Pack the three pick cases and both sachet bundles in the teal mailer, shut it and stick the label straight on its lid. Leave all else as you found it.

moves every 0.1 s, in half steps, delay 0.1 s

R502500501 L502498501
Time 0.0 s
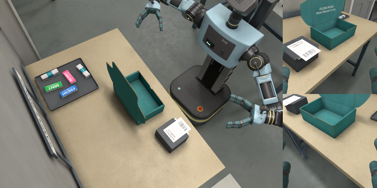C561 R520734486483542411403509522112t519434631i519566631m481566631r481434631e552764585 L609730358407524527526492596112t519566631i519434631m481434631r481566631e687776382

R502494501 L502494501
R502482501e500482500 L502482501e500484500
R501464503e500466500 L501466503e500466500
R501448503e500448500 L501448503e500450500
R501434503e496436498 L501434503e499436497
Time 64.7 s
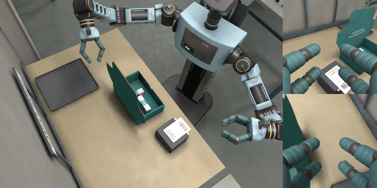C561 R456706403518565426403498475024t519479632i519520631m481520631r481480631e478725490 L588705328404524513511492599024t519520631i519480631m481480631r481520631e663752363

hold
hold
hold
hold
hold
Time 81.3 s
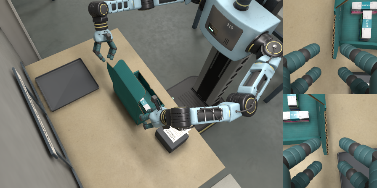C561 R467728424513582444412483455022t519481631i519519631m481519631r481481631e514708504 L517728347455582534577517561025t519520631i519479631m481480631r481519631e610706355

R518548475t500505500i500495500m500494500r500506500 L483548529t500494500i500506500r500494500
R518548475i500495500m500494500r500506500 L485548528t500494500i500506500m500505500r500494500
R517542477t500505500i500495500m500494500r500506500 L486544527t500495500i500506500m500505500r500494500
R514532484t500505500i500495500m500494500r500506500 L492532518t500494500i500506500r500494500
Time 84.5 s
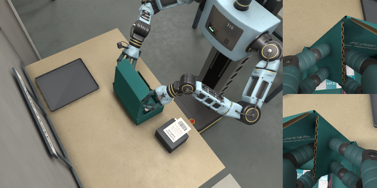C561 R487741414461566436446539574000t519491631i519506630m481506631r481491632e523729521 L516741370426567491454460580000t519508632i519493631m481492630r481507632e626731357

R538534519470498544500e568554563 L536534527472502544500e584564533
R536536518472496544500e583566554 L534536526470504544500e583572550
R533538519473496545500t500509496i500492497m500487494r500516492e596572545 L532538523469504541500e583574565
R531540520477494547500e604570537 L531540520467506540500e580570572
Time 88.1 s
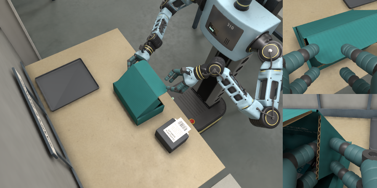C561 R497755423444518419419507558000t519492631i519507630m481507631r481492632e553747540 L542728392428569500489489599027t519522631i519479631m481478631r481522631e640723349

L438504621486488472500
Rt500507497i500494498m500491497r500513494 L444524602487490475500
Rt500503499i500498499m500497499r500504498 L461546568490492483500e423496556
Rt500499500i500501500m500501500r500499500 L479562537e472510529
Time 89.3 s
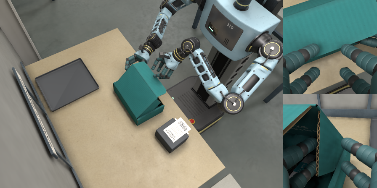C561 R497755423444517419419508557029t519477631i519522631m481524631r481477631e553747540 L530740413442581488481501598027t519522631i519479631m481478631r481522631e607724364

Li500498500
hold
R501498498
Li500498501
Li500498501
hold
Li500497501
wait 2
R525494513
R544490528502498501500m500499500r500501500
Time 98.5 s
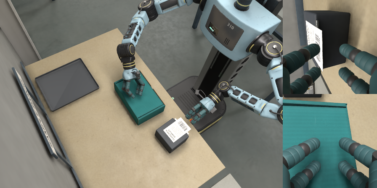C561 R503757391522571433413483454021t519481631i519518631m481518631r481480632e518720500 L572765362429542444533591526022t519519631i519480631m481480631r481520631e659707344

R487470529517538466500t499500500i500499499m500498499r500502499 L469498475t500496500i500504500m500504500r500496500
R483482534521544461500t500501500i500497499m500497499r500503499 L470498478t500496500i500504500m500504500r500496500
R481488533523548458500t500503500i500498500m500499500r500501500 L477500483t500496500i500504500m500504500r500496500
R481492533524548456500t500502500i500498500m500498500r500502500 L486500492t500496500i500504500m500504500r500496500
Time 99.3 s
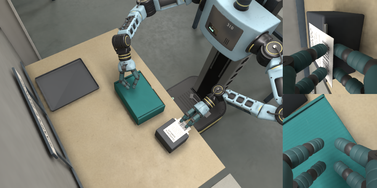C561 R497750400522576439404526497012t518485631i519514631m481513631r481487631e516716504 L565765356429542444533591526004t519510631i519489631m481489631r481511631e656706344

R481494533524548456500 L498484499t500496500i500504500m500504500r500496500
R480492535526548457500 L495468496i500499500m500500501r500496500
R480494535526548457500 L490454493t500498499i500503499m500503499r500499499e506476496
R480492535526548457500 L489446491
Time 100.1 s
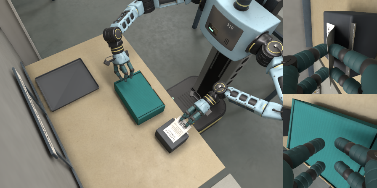C561 R491748410530579446439559553011t518486631i519514632m481514631r481486631e515712505 L563754354429542444533591526000t519506631i519492631m481493631r481507630e659702343

R490496517512524479500 L454440519500502500500
L436450550500504500500e407488494
L417460579500506500500e367494498
R501498503501502498500 L406466598e347494505
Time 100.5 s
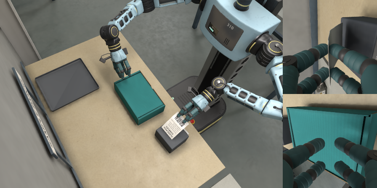C561 R489748414532579447457562566011t518486631i519514632m481514631r481486631e514711506 L556745356428542445534591526000t519506631i519492631m481493630r481507630e654699342

L402472608499506502500e340500521
L401480611499506502500
L402490614500508500500
L400498613500508500500e358516564
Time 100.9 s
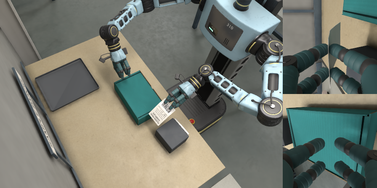C561 R489748414533579448458562567011t518486631i519514632m481514631r481486631e514711506 L543741369427542446534591525000t519506631i519492631m481493630r481507630e630699344

L400508613500508500500e369520573
L403516610500508500500e381520581
L411518603500508500500e402522579
L424516587e422520573
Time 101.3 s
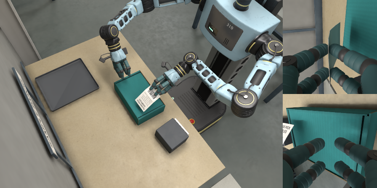C561 R489748414533579448458562567011t518486631i519514632m481514631r481486631e514711506 L525741389425542449535591523000t519506631i519492631m481493630r481507630e608702355

L450512559i500503499e452516549
L475506533501504503500e474508528
Lm500501500
L499500502
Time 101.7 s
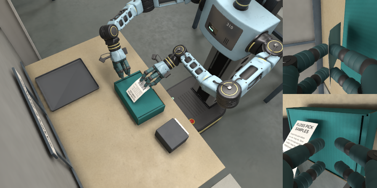C561 R489748414533579447458562567011t518486631i519514632m481514631r481486631e514711506 L515743400424542451536591522000t519506631i519492631m481493630r481507630e598704365

hold
hold
R502500501
hold
L505498498
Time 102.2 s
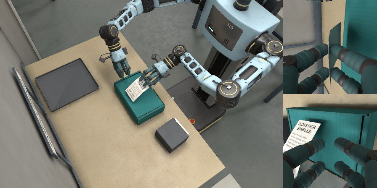C561 R489748414533579447458562567011t518486631i519514632m481514631r481486631e514711506 L514743400423542452536591522000t519506631i519492631m481493631r481507630e598704365

hold
L505498498
hold
hold
L505512498496500498500
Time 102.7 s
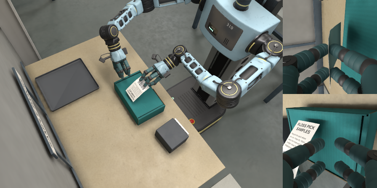C561 R489748414533579447458562567011t518486631i519514632m481514631r481486631e514711506 L514743400423542452536591522000t519506631i519492631m481493631r481507630e598704364

L507526499495502496500
L511536500497502492500
R506498496 L512538503504502486500
R518502479 L515536506512500479500
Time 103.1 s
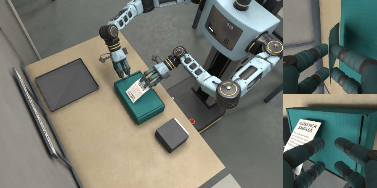C561 R489748414533579447458562567011t518486631i519514632m481514631r481486631e514711506 L515747400424543451537590521000t519506631i519492631m481493631r481507630e598705365

R535506456 L516534507517500471500t500499500
R551510435 L516534507522500466500e504500495
R561512422 L513536506523500462500
R565514417 L507536503524500465500
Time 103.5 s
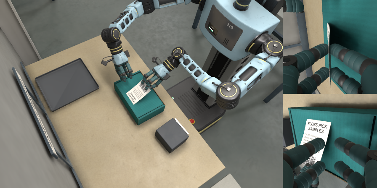C561 R492749409533579448458562567011t518486631i519514632m481514631r481486631e515712503 L517753401430556455549583527000t519506631i519492631m481493631r481507630e599707364

R564518419 L504532502523500468500t500499499
R552530436e510508452 L502524501517500477500
R536540457
R520546478
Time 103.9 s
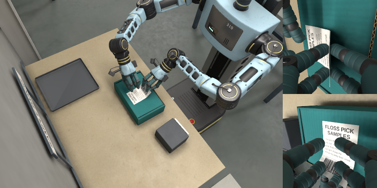C561 R502752396533579448458562567011t518486631i519514632m481514631r481486631e516714494 L518758402442572463563569536000t519507631i519492631m481493631r481507630e599708364

R509546491 Li500502499
R503542497
R504536500
R502522501 L500496500t500499500i500501500m500501500r500500501
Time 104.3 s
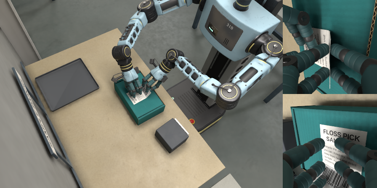C561 R504758393533579448458562567011t518486631i519514632m481514631r481486631e518716492 L518759402444574464564567537000t519507631i519492631m481493631r481507630e599708364

R504514502i500502500 L501494498t500501500i500499500m500499500r500501500
Ri500505501m500504502 L499492497t500503500i500496500m500496500r500503500
L499490497t500505500i500494500m500494500r500505500
Ri500508502m500507503 L501490498t500508500i500494500m500494500r500508500
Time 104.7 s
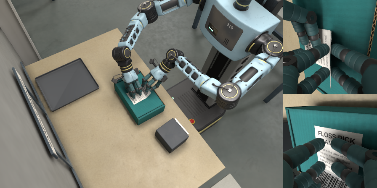C561 R504761394532579447458562567006t518486631i519509629m481509629r481486631e518717492 L518759402444574464564567537001t519508631i519491631m481492631r481509631e599708364

Ri500509503m500508503 L500490500t500507499m500495500r500508499
Ri500510503m500509503 L502492501t500505499r500506499
Ri500511503m500510504 L504492502r500504499
Ri500512504m500511504 Li500502499m500501499r500500499
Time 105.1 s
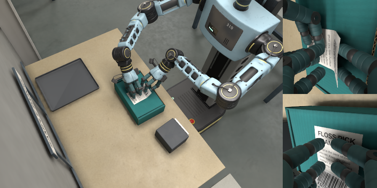C561 R504761393533579447458562567007t518486631i519509629m481509629r481486631e518717492 L517758401444574464564567537016t519517631i519486631m481486631r481518631e599707364

Ri500512504m500512504 L507494503t500497499i500503499m500503499r500496499
Ri500513504m500513504 L507494503
Ri500513504m500513505 L507494503
Ri500514504m500514505 L507494503t500498500
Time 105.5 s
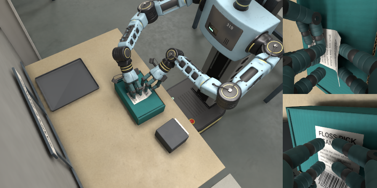C561 R504761393533579447458562567008t518486631i519510629m481510629r481486631e518717492 L517757401444574464564567537013t519517631i519487630m481487630r481518631e599707364

Ri500515505m500515505 L507494503
Rm500515505 L509490504
Ri500515504m500516504 L511488505r500497499
Ri500515504m500516504 L513486506i500497501m500497501r500499501
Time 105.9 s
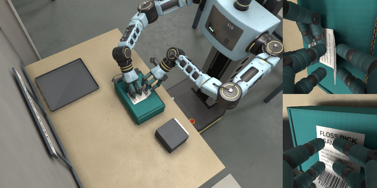C561 R504761393533578447458562566009t518486631i519512630m481511630r481486631e518717492 L518756402443574464564567537011t519515631i519488630m481488630r481517630e599707364

Ri500516504 L514482508r500499501
Rm500517504
hold
Ri500517504 L502496501
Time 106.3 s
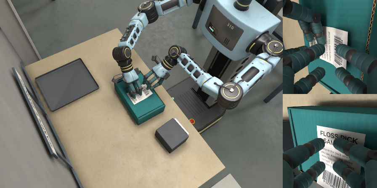C561 R504761393533578447458562566010t518486631i519512630m481512630r481486631e518717492 L520754403443574464564567537013t519515631i519486631m481486631r481515631e599706364

Rm500518504
Ri500517504
Ri500518504m500519504
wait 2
Ri500518504m500519504
L497500501
Rm500520504
Ri500519504
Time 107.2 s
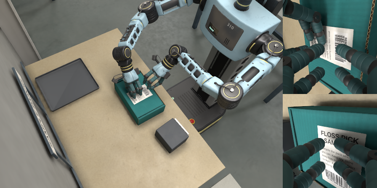C561 R504760393533578447458562566011t518486631i519513631m481513631r481486631e518717492 L520753403444574464564567537013t519515631i519485631m481485631r481515631e599706364

hold
Rm500520504
Rm500521504
Ri500519504
L495506498498500504500t500499500i500503499m500502499r500497499
Ri500519504 L486516492499498508500
Ri500519504 L479526488498498510500e498506504
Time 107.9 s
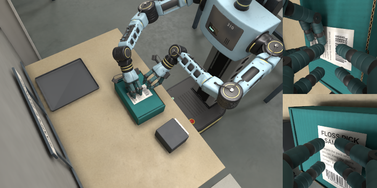C561 R504760393533578447458562566011t518486631i519514631m481513631r481486631e518717492 L520754403443574464564567537013t519515631i519486631m481485631r481515631e599706364

Ri500519504 L479532488499498508500
Ri500519504m500521504 L483534490i500498501m500499501r500501501
Ri500519504 L490536493i500498501m500499501
Ri500520505m500522504 L495530496
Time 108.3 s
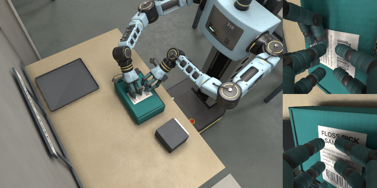C561 R504760393533578447458562566011t518486631i519514631m481513631r481486631e518716492 L517758401441571463561570537010t519514631i519488630m481487630r481513631e599707365

L498520499
R498504504 L500510500
R498482504m500521504 Lr500502500
R497458507502502501500t500488500i500533501m500534501r500488500 Lt500503502r500503501
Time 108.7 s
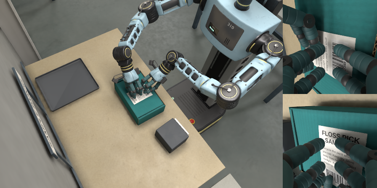C561 R504760393532578447458562566012t518486631i519515632m481515631r481486631e518716492 L516761401440571463560571537009t519512630i519486631m481486631r481511631e599709365

R494436513501506503500t500476500i500545495m500546495r500476500 Lr500504501
R482428531500514509500i500541492m500540492 L500490500t500504502r500505501
R465432559497526516500i500516495m500514495 L500468500t500505502
R448444584497536523500i500490500m500488500r500494500 L503444497502502501500t500518501i500488500m500489500r500518501
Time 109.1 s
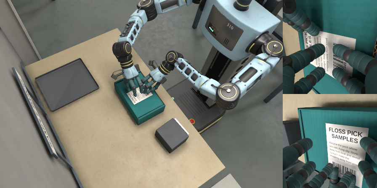C561 R504754394531579447459561567061t518470631i519547632m481549632r481472631e516714495 L516761401440571463560570537009t518511630i519486631m481486631r481511630e599709365

R438456601496540524500i500480502m500479503e490474622 L508424492504506502500t500526499i500476500m500477500r500525500
R434464609493542525500i500483502m500483502 L524422471509514500500t500521499m500478500r500521500
R434470611493542525500m500490501 L545432439518526499500t500510499e590464420
R436476614491540525500 L563446412525536498500r500505500e636468400
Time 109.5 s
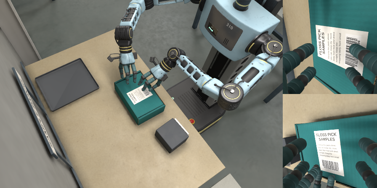C561 R495745406511580441465558573066t518462631i519545631m481545631r481462631e514710513 L516753400440571465561570537044t518533632i519472632m481472632r481530632e601705361

R443478615491538525500i500498500 L577460394527542499500e668470402
R453480611489534524500 L584468389529544500500
R462482601488530521500 L588472390529544500500
R475486576489522515500 L588474390528544501500
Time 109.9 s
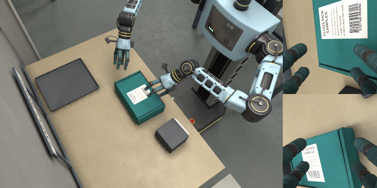C561 R484741424487577438474558577060t518462631i519539631m481539631r481462631e518706533 L525745388436575485569565533059t518538631i519463631m481462631r481538631e624700346

R486492546 L590476391527542503500
L584476399526536505500
L576478411524530506500
L557482436518522508500
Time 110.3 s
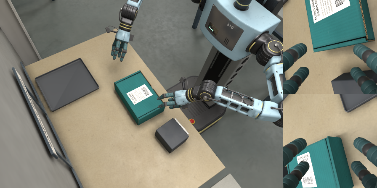C561 R479739436473572436478560577060t518462631i519539631m481539631r481462631e522704542 L541741370436576515576560524059t518538631i519463631m481462631r481538631e650698342

L537490462511514505500
hold
hold
hold
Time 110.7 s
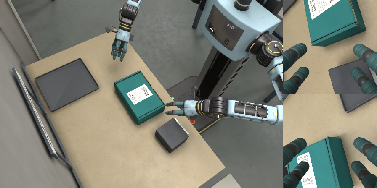C561 R479739436473572436479560577060t518462631i519539631m481539631r481462631e522704542 L548739362436572527577560522059t518538631i519463631m481462631r481538631e660698343

hold
hold
R502498501
hold
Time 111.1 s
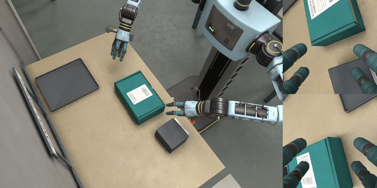C561 R479739436473572436479560577060t518462631i519539631m481539631r481462631e522704542 L548739362436572527577560522059t518538631i519463631m481462631r481538631e660698343

R499498502 L504500502
hold
hold
R501500503
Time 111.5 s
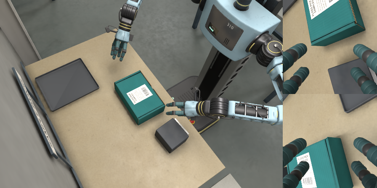C561 R479739436473572436479560577060t518462631i519539631m481539631r481462631e522704542 L548739362436572527577560522059t518538631i519463631m481462631r481538631e660698343

hold
hold
hold
hold
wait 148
done
